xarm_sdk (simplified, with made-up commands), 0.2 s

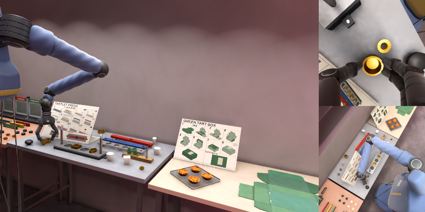R 531 -42 832, 0 0 -100, -65 76 0, 47, tips 0 -35 176, 15 34 178, -15 35 178. Base. Camera -900 -1172 1419, 96 20 -17, 22 -97 7
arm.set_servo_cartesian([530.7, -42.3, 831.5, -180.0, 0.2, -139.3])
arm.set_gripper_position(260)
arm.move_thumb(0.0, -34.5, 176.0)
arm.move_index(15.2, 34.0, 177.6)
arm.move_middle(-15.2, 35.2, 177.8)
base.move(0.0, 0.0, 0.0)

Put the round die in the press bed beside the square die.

arm.set_servo_cartesian([530.8, -42.3, 837.5, -179.9, 0.1, -139.3])
arm.set_gripper_position(178)
arm.move_thumb(0.0, -19.8, 172.1)
arm.move_index(15.2, 22.3, 175.6)
arm.move_middle(-15.2, 23.5, 175.0)
